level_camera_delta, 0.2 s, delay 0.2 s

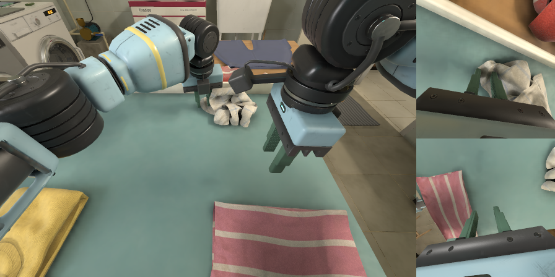R 116 245 178, -5 100 0, -1 0 100, 36. L -15 333 458, 3 98 18, 99 -6 16, 23. Base. Head 0 48. Camera 1148, 0 74 67, 100 0 0

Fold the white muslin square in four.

R500500500 L507501502500500500489
